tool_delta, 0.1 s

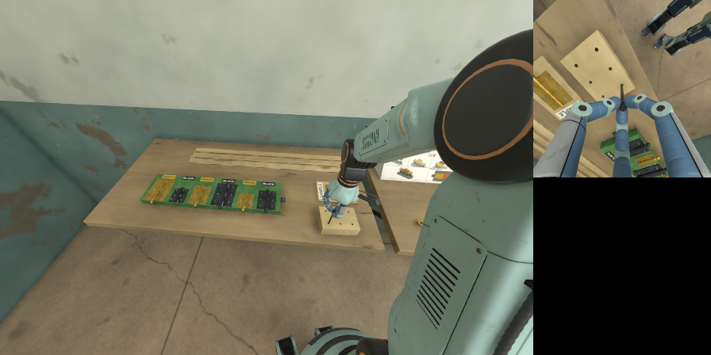R 236 555 380, 0 100 0, -91 0 -40, 6, tips 0 -11 146, 11 6 146, -9 5 146. Base. Head -12 46. Camera 1538, 0 72 70, 100 0 0

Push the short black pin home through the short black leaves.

R500500486500500500506t500519489i474486481m524486481 B500500500 E500500
